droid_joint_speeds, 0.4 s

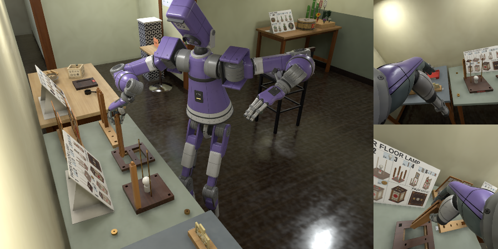R joints 59 63 -56 132 37 -116 113, 376 -305 292, 2 -1 -100, 49 -87 2, 18, tips 15 29 124, 23 63 126, 6 63 125, -10 43 55. L joints 86 125 -67 119 139 -50 -23, 288 400 490, 17 -38 -91, -95 20 -26, 96, tips 15 12 123, 21 -106 124, 4 -106 125, -13 -107 122. Torso joints 520. Base. Camera 1375 747 1095, -73 -45 -51, -52 85 -2

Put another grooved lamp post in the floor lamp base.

[1.23, -0.52, -1.40, -0.08, 0.54, 0.01, 0.92, 0.96, 0.000, 0.000, 0.000, 0.000, 0.000, 0.000, 0.000, 0.000, 0.000, 0.000, 0.000, 0.000, 0.00, 0.00, 0.00, 0.00, 0.00, 0.00, 0.00, 0.00, 0.000, 0.000, 0.000, 0.000, 0.000, 0.000, 0.000, 0.000, 0.000, 0.000, 0.000, 0.000, 0.000, 0.000, 0.000, 0.000]
